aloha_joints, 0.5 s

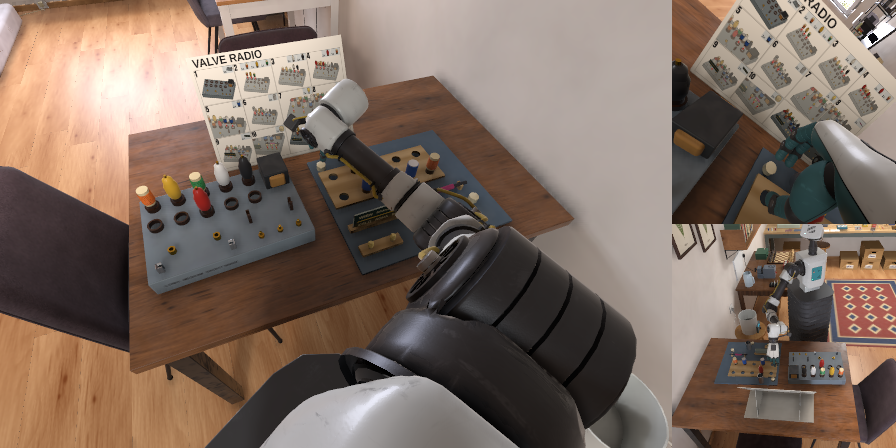R joints 14 43 91 26 -69 27, 500 -522 136, 1 -1 -100, 90 -43 1, 38, tips 15 20 124, 24 73 125, 6 73 125, -10 40 66, -21 39 59. Torso joints 356. Base. Head -49 53. Camera 55 -62 698, 37 -45 -81, -75 -66 2
[0.250, 0.754, 1.582, 0.461, -1.205, 0.466, 0.39, 0.015, 0.020, 0.124, 0.024, 0.073, 0.125, 0.006, 0.073, 0.125, -0.010, 0.040, 0.066, -0.021, 0.039, 0.059, 0.356, 0.000, 0.000, 0.000, -0.852, 0.918]

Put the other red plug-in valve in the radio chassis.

[0.151, 0.981, 1.405, 0.742, -0.984, 0.376, 0.39, 0.015, 0.020, 0.124, 0.024, 0.072, 0.125, 0.006, 0.073, 0.125, -0.010, 0.040, 0.065, -0.021, 0.039, 0.059, 0.356, 0.000, 0.000, 0.000, -0.853, 0.916]
